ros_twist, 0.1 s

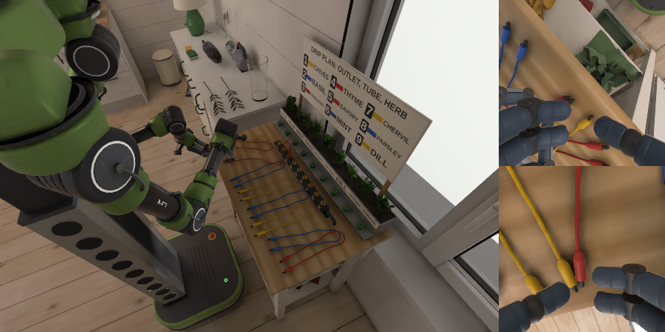R 370 199 800, -7 1 -100, -21 -98 0, 18, tips 0 -18 129, 12 17 131, -12 17 131. L 270 225 843, 44 -21 -87, -53 73 -44, 18, tips 0 18 129, 12 -17 131, -12 -17 131. Base. Camera 249 -542 1608, 18 62 -77, 92 -37 -9

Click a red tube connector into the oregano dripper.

right_twist: {linear: {x: 0.006, y: 0.001, z: -0.061}, angular: {x: 0.00, y: 0.00, z: 0.00}}
right_gripper: {position: 0.017}
right_thumb: {thumb_x: 0.000, thumb_y: 0.000, thumb_z: 0.000}
right_index: {index_x: 0.000, index_y: 0.000, index_z: 0.000}
right_middle: {middle_x: 0.000, middle_y: 0.000, middle_z: 0.000}
left_twist: {linear: {x: 0.000, y: 0.000, z: 0.000}, angular: {x: 0.00, y: 0.00, z: 0.00}}
left_gripper: {position: 0.019}
left_thumb: {thumb_x: 0.000, thumb_y: 0.000, thumb_z: 0.000}
left_index: {index_x: 0.000, index_y: 0.000, index_z: 0.000}
left_middle: {middle_x: 0.000, middle_y: 0.000, middle_z: 0.000}
cmd_vel: {linear: {x: 0.000, y: 0.000}, angular: {z: 0.00}}
